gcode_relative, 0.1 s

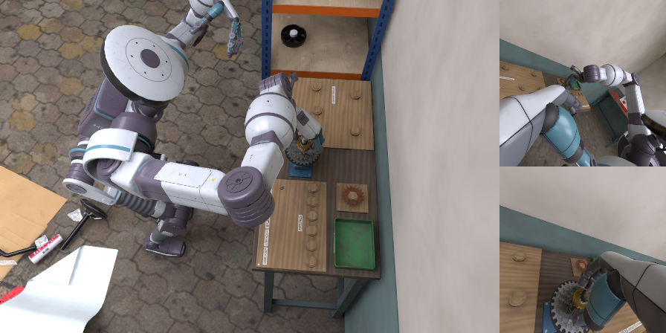R 639 34 954, 0 0 -100, 86 -51 0, 52, tips 22 22 153, 34 94 154, 9 95 154. L 295 270 1151, -40 -86 -31, -92 35 19, 119, tips 21 14 152, 30 -130 154, 6 -130 154. Base. Camera 604 -826 2341, -9 47 -88, 99 14 -2

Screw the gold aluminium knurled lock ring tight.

T1 G91 G1 X0.0 Y-0.4 Z-0.6 A-0.4 B0.2 C11.0 S50.0
T1 M100 (middle) -1.0 0.2 -0.6
